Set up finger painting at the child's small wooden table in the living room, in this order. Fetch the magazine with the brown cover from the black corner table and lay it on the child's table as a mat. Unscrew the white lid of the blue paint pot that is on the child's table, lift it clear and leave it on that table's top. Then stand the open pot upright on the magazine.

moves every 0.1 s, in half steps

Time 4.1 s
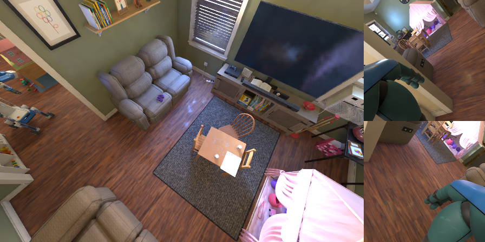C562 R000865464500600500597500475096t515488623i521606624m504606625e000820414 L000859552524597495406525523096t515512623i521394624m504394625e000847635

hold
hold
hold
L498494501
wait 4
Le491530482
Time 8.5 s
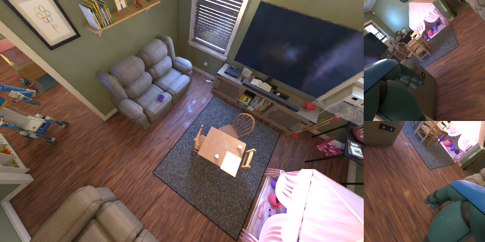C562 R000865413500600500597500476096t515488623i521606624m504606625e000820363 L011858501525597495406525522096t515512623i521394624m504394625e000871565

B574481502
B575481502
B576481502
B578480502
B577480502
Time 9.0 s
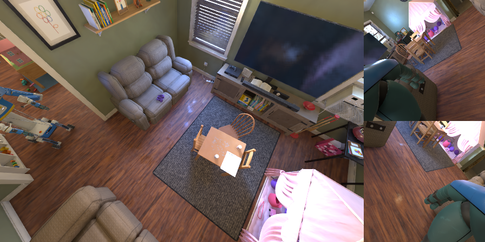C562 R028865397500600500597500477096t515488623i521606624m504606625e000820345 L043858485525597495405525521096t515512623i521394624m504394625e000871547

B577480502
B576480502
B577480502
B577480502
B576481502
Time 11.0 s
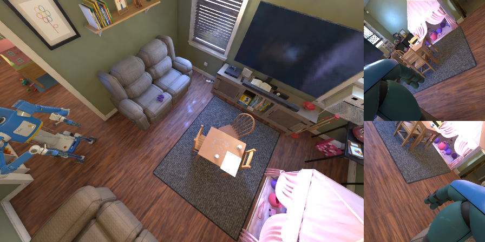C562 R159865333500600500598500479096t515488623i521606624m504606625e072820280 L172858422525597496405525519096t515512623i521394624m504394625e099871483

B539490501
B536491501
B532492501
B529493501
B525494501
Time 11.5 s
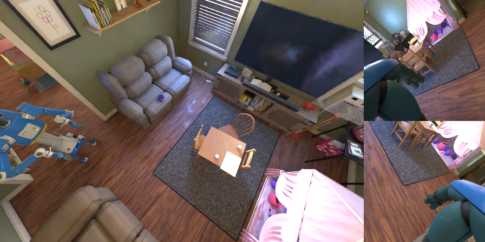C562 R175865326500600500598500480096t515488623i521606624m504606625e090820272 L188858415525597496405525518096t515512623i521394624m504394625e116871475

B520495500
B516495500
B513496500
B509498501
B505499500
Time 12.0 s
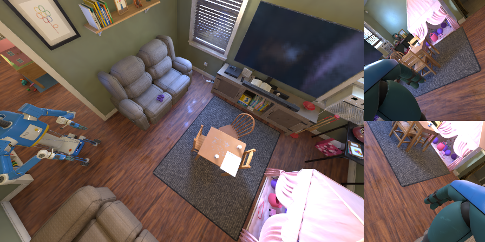C562 R181865323500600500598500480096t515488623i521606624m504606625e097820269 L194858411525597496405525518096t515512623i521394624m504394625e123871471

B502499500
B504499501
B508499504
B514497506
B519496507
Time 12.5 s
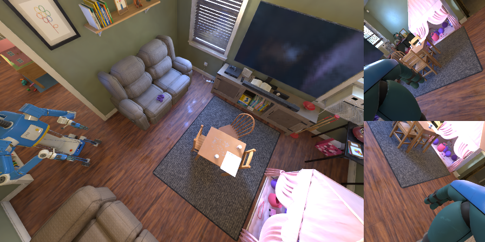C562 R186864323500600500598500481096t515488623i521606624m504606625e102820268 L198858412525597496405525517096t515512623i521394624m504394625e126871471

B524495508
B528495510
B533494512
B537493514
B542492516
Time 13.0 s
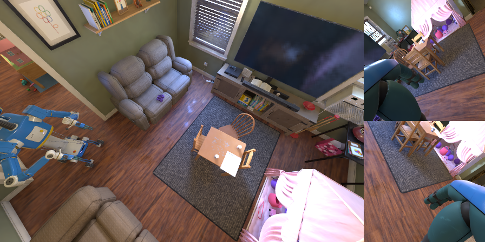C562 R205865323500600500599500485096t515488623i521606624m504606625e121820264 L213858412525597497404525513096t515512623i521394624m504394625e137871468

B546491518
B550491519
B553490519
B558490521
B560489523
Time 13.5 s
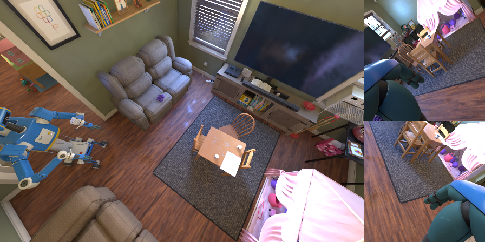C562 R235865324500600500600500492096t515488623i521606624m504606625e155820260 L237858413525597499403525506096t515512623i521394624m504394625e157871464

B563489524
B566488525
B569488525
B571487527
B572487527
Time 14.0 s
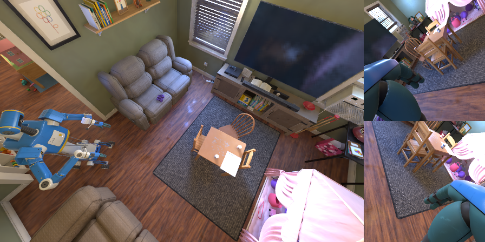C562 R271865328500600500600500500096t515488623i521606624m504606625e200820258 L265858418525597501403525498096t515512623i521394624m504394625e183871461

B574487528
B576487528
B577487529
B577486529
B578486529
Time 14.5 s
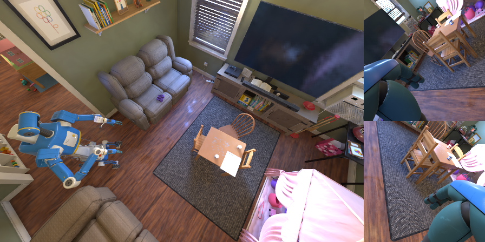C562 R318865339500600500599500512096t515488623i521606624m504606625e250820260 L302858427525597504404525487096t515512623i521394624m504394625e213871461

B579486529
B578487529
B577487529
B576487529
B576486528
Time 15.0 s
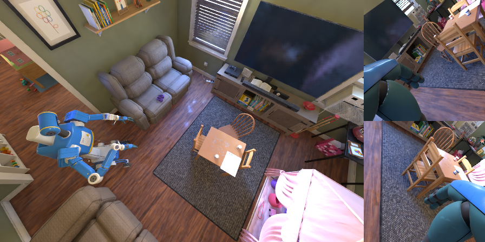C562 R361865353500600500598500522096t515488623i521606624m504606625e301820268 L336858440524597507406525477096t515512623i521394624m504394625e243871464

B574487528
B572487527
B570488526
B568488525
B565488524
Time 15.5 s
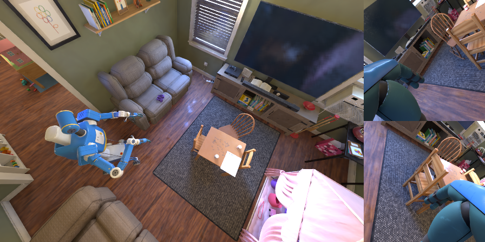C562 R398865370500600500595500531096t515488623i521606624m504606625e348820280 L365858454523597509408525469096t515512623i521394624m504394625e271871470

B562488523
B559489522
B556490521
B553491520
B548492518
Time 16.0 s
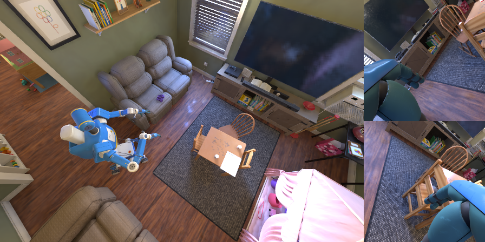C562 R427865386500600500592500538096t515488623i521606624m504606625e384820293 L388858467522597511411525462096t515512623i521394624m504394625e293871476

B544492517
B540492515
B535493514
B531494512
B526495510
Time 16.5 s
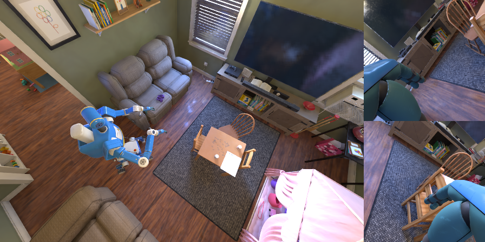C562 R445865398500600500590500543096t515488623i521606624m504606625e409820303 L402858477522597512413525457096t515512623i521394624m504394625e308871481

B522496508
B517497506
B512497504
B507498503
B503499501
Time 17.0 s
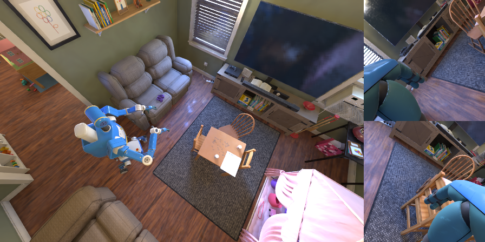C562 R451865403500600500590500544096t515488623i521606624m504606625e418820308 L407858480522597512414525456096t515512623i521394624m504394625e313871484

B503500501
B506501501
B511501503
B515500504
B519500505
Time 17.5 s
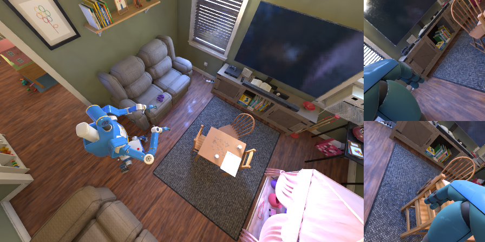C562 R455865407500600500589500545096t515488623i521606624m504606625e422820311 L410858484522597512414525455096t515512623i521394624m504394625e316871486

B523500505
B528500506
B531500507
B535501509
B539501510
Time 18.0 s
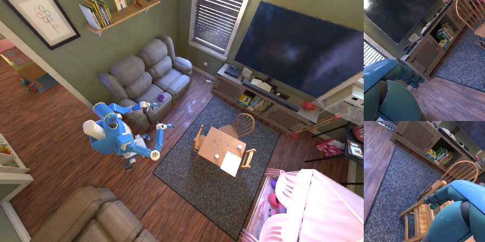C562 R468865418500600500588500548096t515488623i521606624m504606625e437820320 L421858494521597513415525453096t515512623i521394624m504394625e327871493

B543501510
B546501511
B549501512
B553501513
B556501513
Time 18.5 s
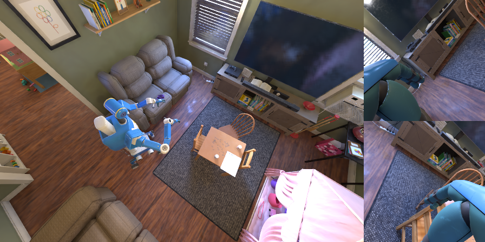C562 R488864437500600500586500551096t515488623i521606624m504606625e461820338 L438858511521597514418525449096t515512623i521394624m504394625e343871505

B559502514
B561502515
B564502516
B567502516
B569502517
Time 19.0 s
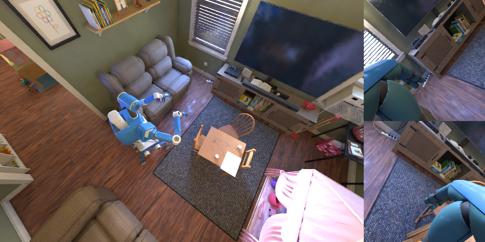C562 R514865463500600500583500556096t515488623i521606624m504606625e491820362 L459858534520597515421525445096t515512623i521394624m504394625e365871523

B571502517
B572502518
B575502518
B575502518
B576502518
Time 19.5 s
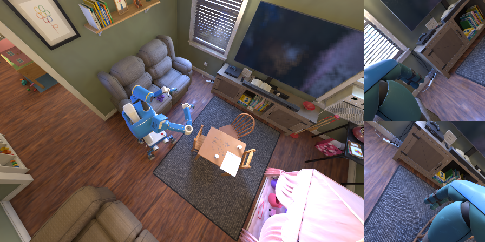C562 R541865495500600500579500561096t515488623i521606624m504606625e524820392 L482858562519597516424525440096t515512623i521394624m504394625e388871545

B579502519
B579502519
B580502520
B579502520
B579502519
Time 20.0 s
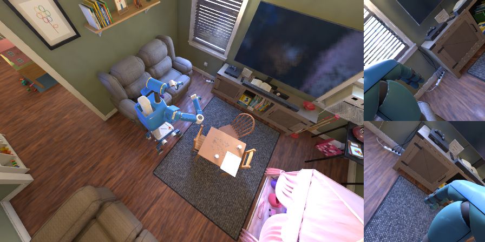C562 R569865531500600500575500567096t515488623i521606624m504606625e559820428 L505858595518597518429525435096t515512623i521394624m504394625e412871570

B580503519
B580503519
B580502520
B579502519
B578502519
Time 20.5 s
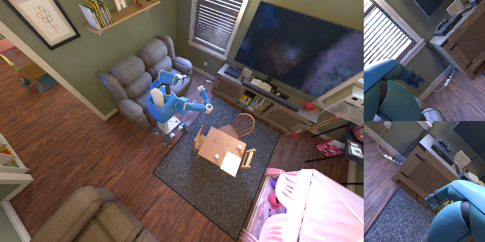C562 R593865570500600500570500572096t515488623i521606624m504606625e591820466 L526858628516597519433525430096t515512623i521394624m504394625e435871598

B576502518
B574502518
B573502518
B572502518
B570502517
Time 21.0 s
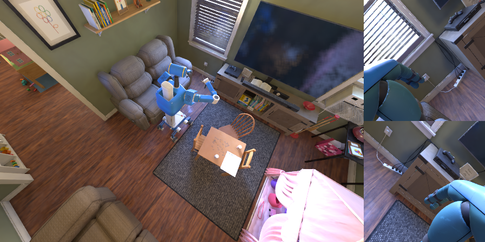C562 R614865606500600500565500576096t515488623i521606624m504606625e618820503 L542858660515597520438525426096t515512623i521394624m504394625e454871624

B567502516
B564502515
B562501515
B559501515
B555501514
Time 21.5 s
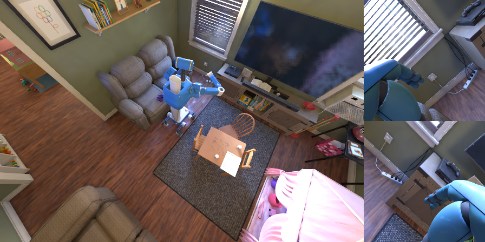C562 R629865639500600500561500579096t515488623i521606624m504606625e640820536 L555859689514597520442525422096t515512623i521394624m504394625e469871649

B552502513
B550501512
B546501511
B543501510
B539501509
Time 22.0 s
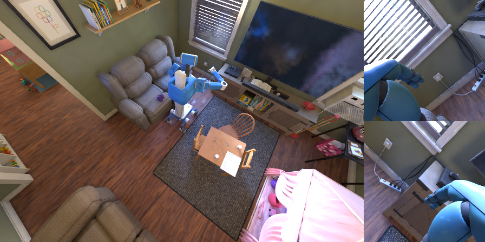C562 R639865661500600500558500582096t515488623i521606624m504606625e655820562 L562858709513597521445525420096t515512623i521394624m504394625e479871667

B535500508
B531500508
B527501507
B523501506
B519500504
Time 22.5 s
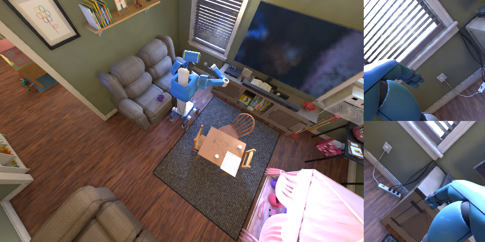C562 R645865679500600500555500583096t515488623i521606624m504606625e663820579 L568858724513597521447525419096t515512623i521394624m504394625e485871679

B515500504
B511500503
B507500502
hold
B504497497
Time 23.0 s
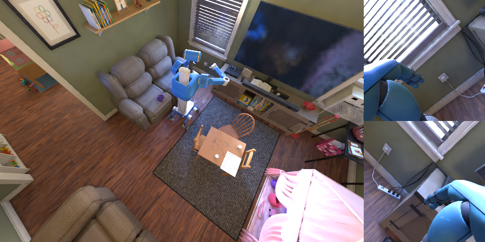C562 R647865683500600500555500584096t515488623i521606624m504606625e666820585 L569858728513597522448525418096t515512623i521394624m504394625e487871683

B509493492
B517487488
B524481483
B531475478
B536471474
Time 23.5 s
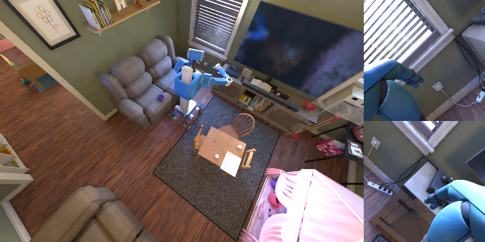C562 R665865681500600500560500580096t515488623i521606624m504606625e678820581 L590858730514597520443525422096t515512623i521394624m504394625e504871689

B541466472
B545461468
B550457463
B552457461
B555455459
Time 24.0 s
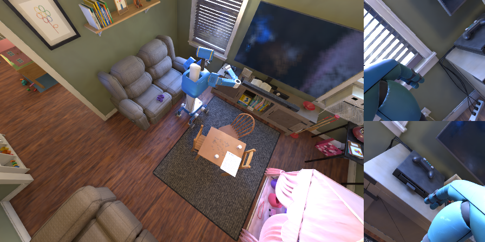C562 R709865670500600500569500572096t515488623i521606624m504606625e706820568 L641858728516597519434525429096t515512623i521394624m504394625e549870700

B556455459
B557455458
B557456458
B556456459
B554456460
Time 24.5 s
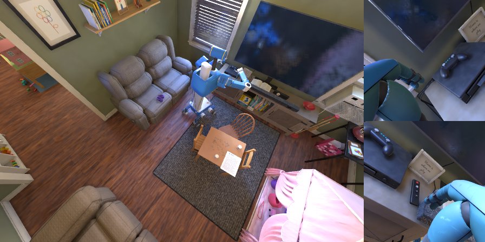C562 R755864654500600500579500561096t515488623i521606624m504606625e738820553 L697858722519597516424525440096t515512623i521394624m504394625e602870706

B552457461
B550459463
B546463467
B540467471
B536471474
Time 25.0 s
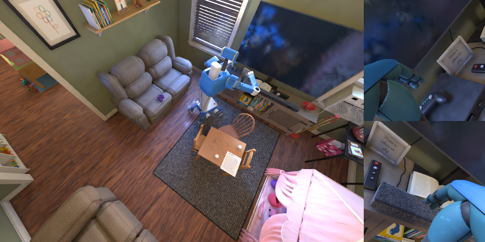C562 R792864634500600500586500551096t515488623i521606624m504606625e764820536 L742858708521597514417525450096t515512623i521394624m504394625e648870704

B530476478
B524481481
B517485485
B511491492
hold
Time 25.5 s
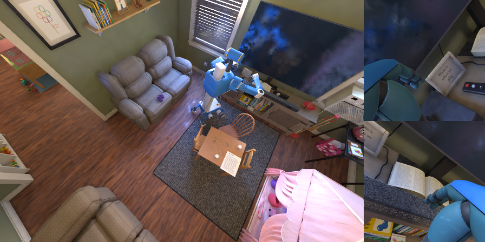C562 R806864624500600500589500546096t515488623i521606624m504606625e775820528 L760858700521597513415525454096t515512623i521394624m504394625e667871702

hold
hold
hold
hold
hold
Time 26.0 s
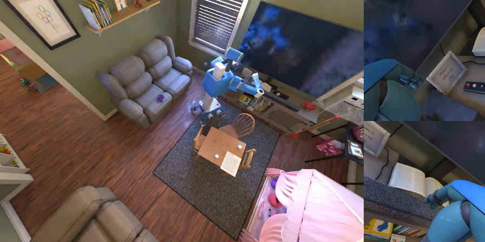C562 R805864625500600500589500546096t515488623i521606624m504606625e775820528 L759858701522597513415525454096t515512623i521394624m504394625e667871702

hold
hold
hold
hold
hold
B503499498
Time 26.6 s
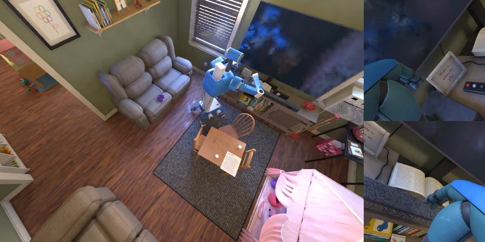C562 R805864624500600500589500546096t515488623i521606624m504606625e775820528 L759858701522597513415525454096t515512623i521394624m504394625e667871702

B509495492
B518490484
B526485476
B534481469
B541477462
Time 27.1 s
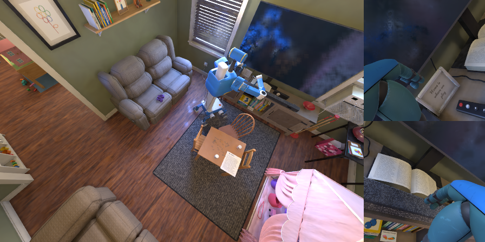C562 R821864612500600500592500539096t515488623i521606624m504606625e782820520 L781857692523597511412525461096t515512623i521394624m504394625e686871700

B548473457
B553470452
B557467448
B560465445
B562463443
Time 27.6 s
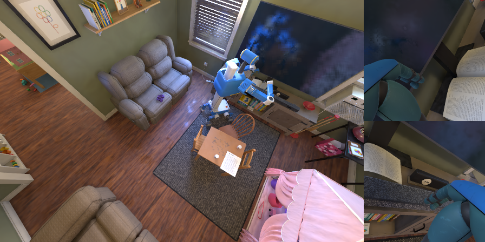C562 R851864583500600500597500524096t515488623i521606624m504606625e798820496 L824858669524597507406525475096t515512623i521394624m504394625e736870691

B563463442
B562463442
B561463445
B558466447
B554469449
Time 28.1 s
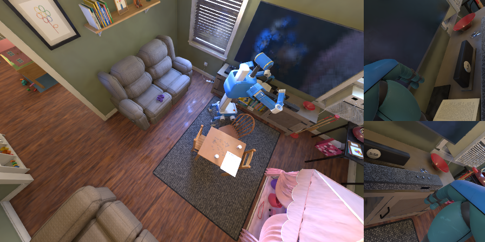C562 R884864535500600500600500502096t515488623i521606624m504606625e812820466 L876858624525597502403525497096t515512623i521394624m504394625e789871669

B549472454
B542476460
B536480467
B529484473
B520489481
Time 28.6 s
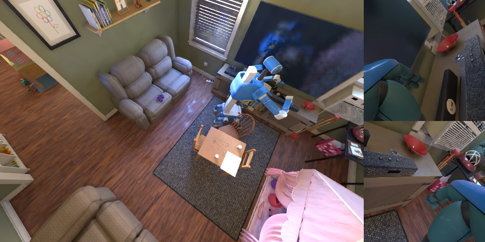C562 R896865507500600500600500490096t515488623i521606624m504606625e818820445 L900858597525597499403525508096t515512623i521394624m504394625e822871649

B512494489
B506497494
B509498489
B519497477
B533495463
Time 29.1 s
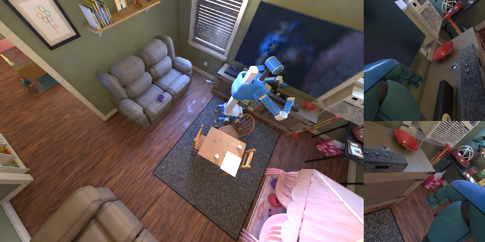C562 R899863496501600500599499484096t515488623i521606624m504606625e818820439 L908857585525597497404526514096t515512623i521394624m504394625e832871643

B544493451
B552491440
B559489431
B564487425
B567487422
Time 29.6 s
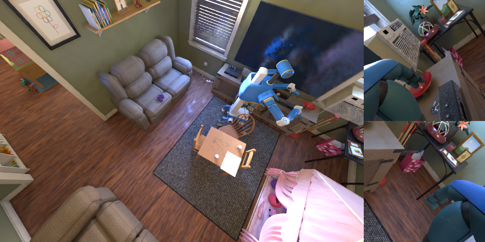C562 R907864454500600500592500461096t515488623i521606624m504606625e815820419 L937858539524597491410525536096t515512623i521394624m504394625e874871615

B567487421
B565487424
B561488428
B554490437
B545492446
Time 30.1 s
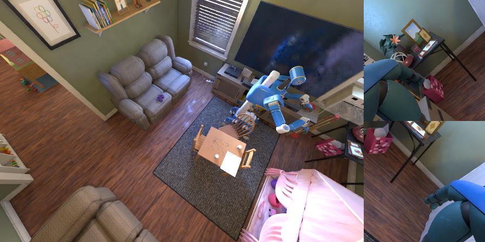C562 R905864411500600500580500441096t515488623i521606624m504606625e806820397 L954858486521597486421525556096t515512623i521394624m504394625e914871570

B534494460
B524496472
B511499487
hold
hold
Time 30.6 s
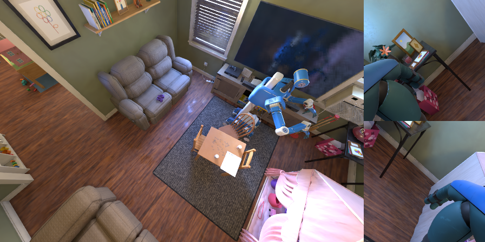C562 R901864396500600500575500434096t515488623i521606624m504606625e801820390 L956858466520597485426525563096t515512623i521394624m504394625e924871554

hold
hold
hold
hold
hold
